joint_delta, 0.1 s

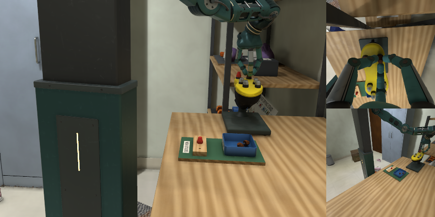R joints 49 51 42 37 -106 66, 486 -367 1013, 7 -7 -99, -36 -93 4, 13, tips 0 -15 152, 13 7 152, -12 7 152. Torso joints 814. Base. Camera -880 -432 1207, 93 28 -25, 29 -96 1

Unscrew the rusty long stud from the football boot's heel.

R508412672540602764503t500500500i501501500m499501500 B500500500
